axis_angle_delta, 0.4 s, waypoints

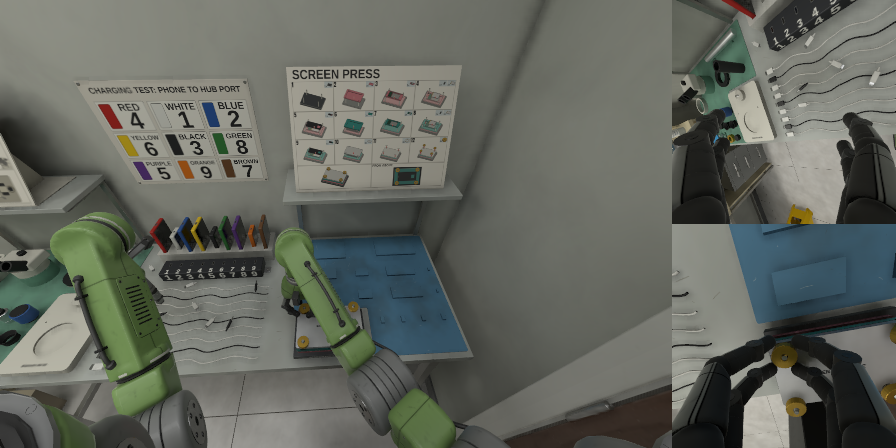R 471 108 73, 0 0 -100, -7 -100 0, 17, tips 19 -16 146, 18 16 146, -18 16 146, -18 -16 147. L 417 505 223, 19 47 -86, -26 -82 -50, 126, tips 18 74 147, 18 -74 146, -18 -74 146, -18 74 147. Base. Camera 116 5 723, 74 3 -68, 4 -100 0

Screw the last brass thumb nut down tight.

right position: 0.0 -0.1 -0.1; rotation: -0.02 0.02 -1.00 2.8; gripper: 0.8; thumb: 0.0 0.4 0.0; index: 0.0 -0.5 0.0; middle: 0.0 -0.4 0.0; ring: 0.0 0.5 0.0
left position: 0.0 0.0 0.0; rotation: 0.29 -0.96 -0.03 0.1; thumb: 0.0 0.0 0.0; index: 0.0 0.0 0.0; middle: 0.0 0.0 0.0; ring: 0.0 0.0 0.0
base: 0.0 0.0 0.0
